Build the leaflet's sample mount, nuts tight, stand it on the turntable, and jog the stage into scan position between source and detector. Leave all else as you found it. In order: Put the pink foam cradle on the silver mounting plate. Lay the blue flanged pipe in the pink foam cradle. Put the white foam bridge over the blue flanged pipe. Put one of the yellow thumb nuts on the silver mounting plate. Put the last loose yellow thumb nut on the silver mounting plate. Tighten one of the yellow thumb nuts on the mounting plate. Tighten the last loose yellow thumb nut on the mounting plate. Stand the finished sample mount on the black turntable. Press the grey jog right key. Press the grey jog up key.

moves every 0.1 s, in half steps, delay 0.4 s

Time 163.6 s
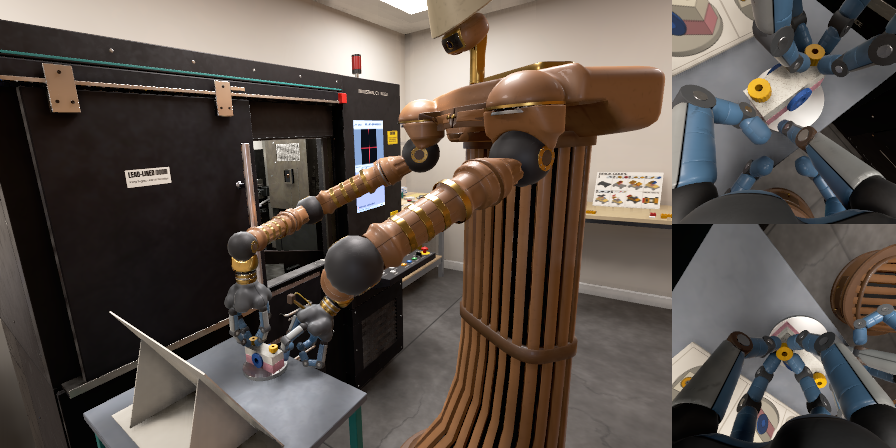C513 R431639494500600500568500427020t500481679i520499679m500521679r480499678e473564590 L455652491431570482434449555015t500500679i534500632m500466632r466500632e507556411

R502498500500600500500e517532484
R502498500500600502500
R502498500500602502500
R502496500500602500500e518532480
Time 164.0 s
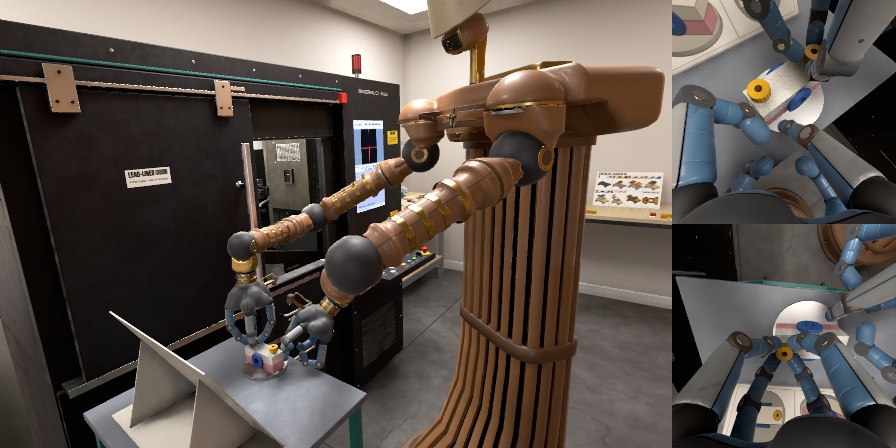C513 R431639494500600500490500400020t500481679i520500679m500521679r480499678e477572588 L455652491431570482434449555015t500501678i534500632m500466632r466500632e507556411

R502496500500600500500 Lt500496499
R502498498500600500500
R502498498500600500500e517528476
R502498500502602502500 Lt500497499
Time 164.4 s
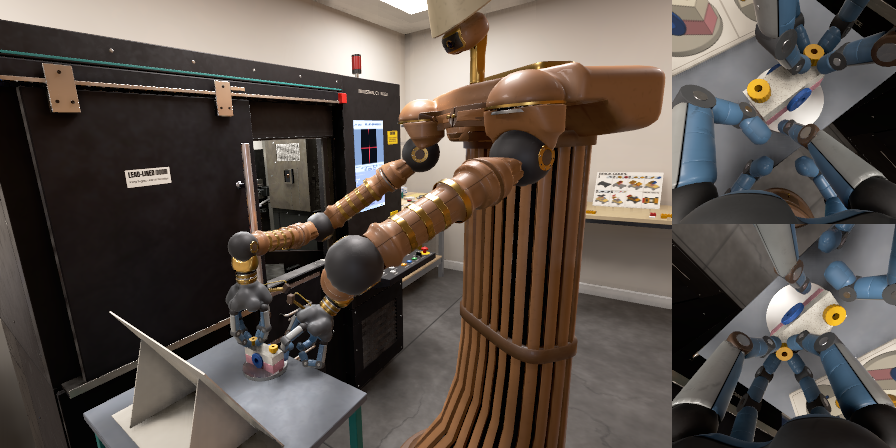C513 R431639494500600500430500429020t500481679i520500679m500521679r480500678e482579585 L455652491431570482434449555015t500501678i534500632m500466632r466500632e507556411

R502496500502604502500
R502496500500604500500e523528473 Lt500499499
R502498500500604500500 Lt500498498
R502498500500606502500e523524473 Lt500499499
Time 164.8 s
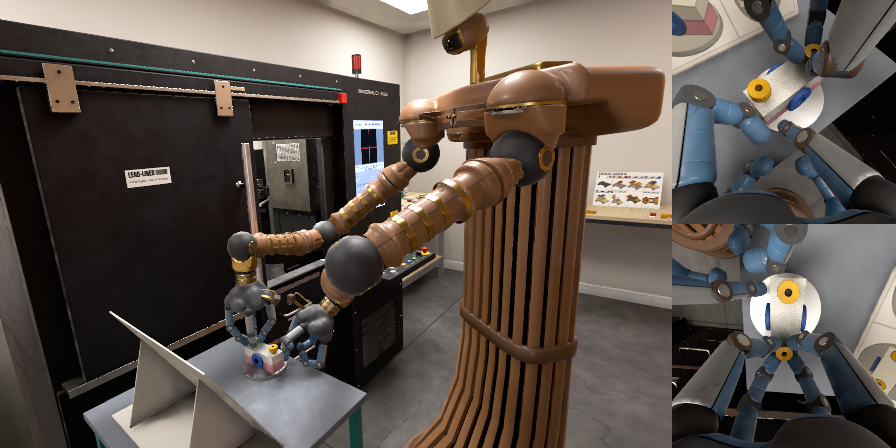C513 R431639494500600500400500499020t500481679i520500679m500521679r480500678e487587580 L455652491431570482434449555014t500500679i534500632m500466632r466500632e507556411

R502496500500606502500 Lt500497498
R502496502500606502500
R502498500500604502500e520518469
R502496500502580500500
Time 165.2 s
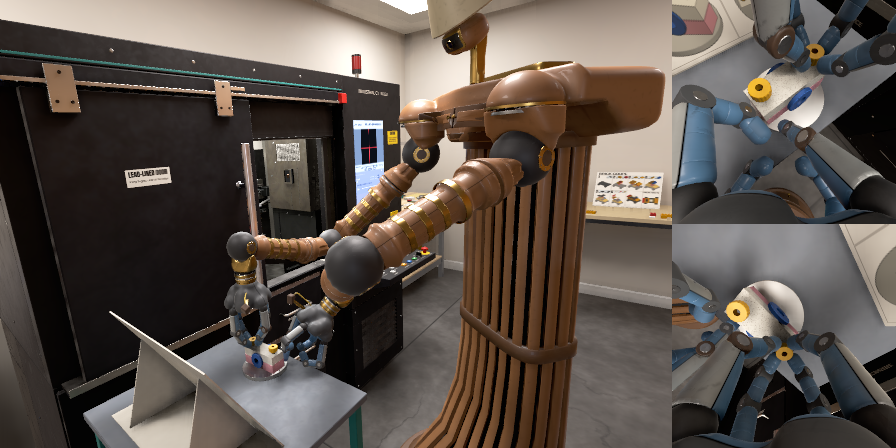C513 R431639494500600500430501571020t500481679i520500679m500521679r480500678e493594574 L455652491431570482434449555015t500501679i534500632m500466632r466500632e507556411

R502496500500538500500
hold
R502496500500500502500t500507496i489501494m501490495r509500495 Lt500496498
Rt500506497i491501495m501492496r507500496
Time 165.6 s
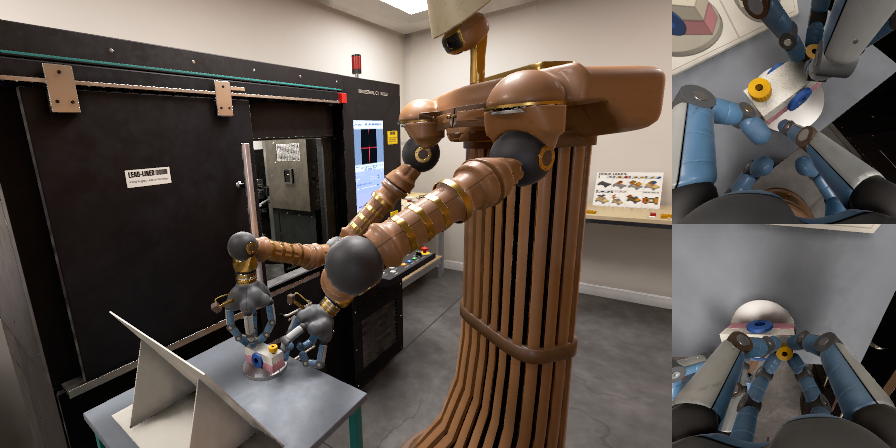C513 R431639494501600500496500600020t500481679i520500679m500521679r480500678e498598569 L455652491431570482434449555015t500501679i534500632m500466632r466500632e507556411

hold
hold
Ri491500496
R502494502
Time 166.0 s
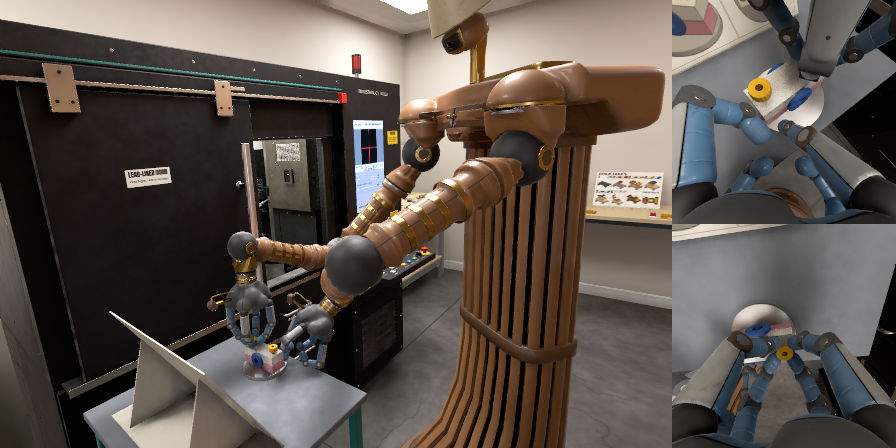C513 R431639494500600500501500600020t500481679i520500679m500521679r480500678e498599568 L455652491431570482434449555015t500501679i534500632m500466632r466500632e507556411

Lt500496497
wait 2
R502496500500498500500t500503499i495500498m501495498r504500499
R502496500500496500500t500501500i500500501m500499500r501500500 Lt500495497
R502496500500494500500t500499500i501500500m500501500r499500500 Lt500494497
R502496500500490500500t500498499i501500499m500502499r498500499
